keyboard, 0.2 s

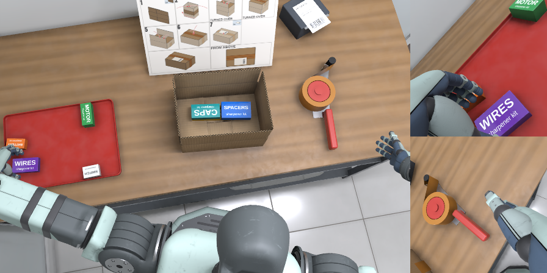R 448 1000 249, -81 36 46, 54 77 34, 24, tips 46 87 62, 22 120 82, 4 127 89, -15 121 82. L -556 1153 217, 16 99 -4, 8 -6 -100, 60, tips 12 -3 105, 18 -76 105, 3 -76 105, -10 -77 102. Base. Camera 1222, 1 97 26, 100 -1 0

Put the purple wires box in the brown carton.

L> d3 f24 w9 e1
